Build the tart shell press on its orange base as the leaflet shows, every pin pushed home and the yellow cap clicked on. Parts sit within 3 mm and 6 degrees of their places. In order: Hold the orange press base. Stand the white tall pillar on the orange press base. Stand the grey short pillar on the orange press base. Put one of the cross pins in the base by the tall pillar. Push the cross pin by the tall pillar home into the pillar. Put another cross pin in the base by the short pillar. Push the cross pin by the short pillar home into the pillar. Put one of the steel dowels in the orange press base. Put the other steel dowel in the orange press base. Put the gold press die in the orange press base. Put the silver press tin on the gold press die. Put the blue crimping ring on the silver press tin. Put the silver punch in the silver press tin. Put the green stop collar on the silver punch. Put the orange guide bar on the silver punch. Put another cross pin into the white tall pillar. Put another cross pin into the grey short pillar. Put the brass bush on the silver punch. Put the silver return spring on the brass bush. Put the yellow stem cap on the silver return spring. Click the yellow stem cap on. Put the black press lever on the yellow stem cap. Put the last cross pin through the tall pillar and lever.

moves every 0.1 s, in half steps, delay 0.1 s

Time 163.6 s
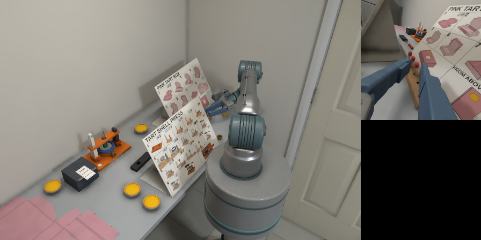C537 R539758617411523461460501591024e585674578

R478504485503502499500
R467506480503502499500
R465508479
R473506482
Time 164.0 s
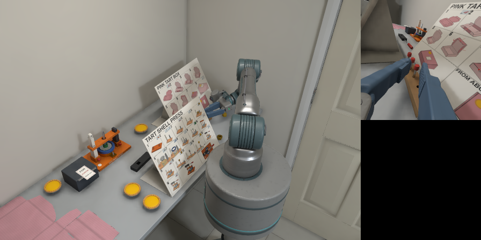C537 R533760614411525462460500592024e581671578

R484502487500500500476
R494498493
hold
hold
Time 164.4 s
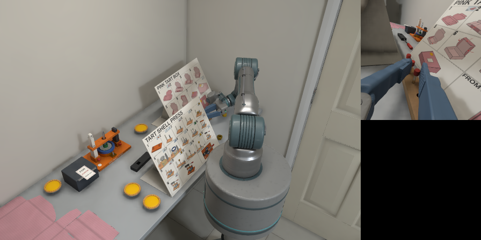C537 R530761612411525462461500592014e580671578

R502496496
R502488496
R502476496
R501468498
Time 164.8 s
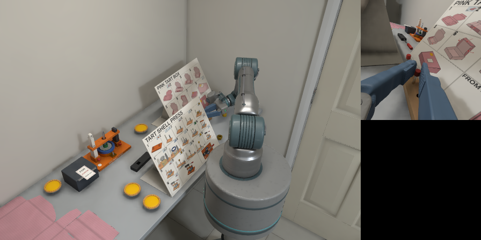C537 R530760612411525462460500592012e580670578

R501464498502498501500
R499450493507492499500
R492436488512482497500
R474422472522470493500
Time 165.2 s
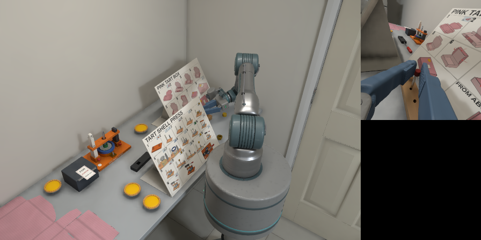C537 R530750611413527459457497590012e578659576

R453416455528460490500
R436426440534452490500
R426442429535448493500
R419460424535448496500
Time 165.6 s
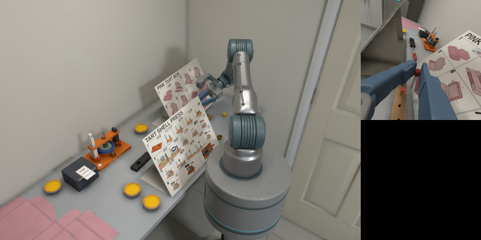C537 R521736603427541445435484574012e567643572

R416472422535450496500
R416484419535450499500
R416488418537450502500
R417494419538450504500
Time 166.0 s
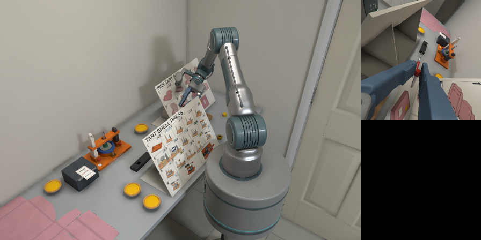C537 R500730584455561435411470533012e544625558

R418500418538450506500
R417506419537452507500
R416510420539456509500
R417512419540458513500
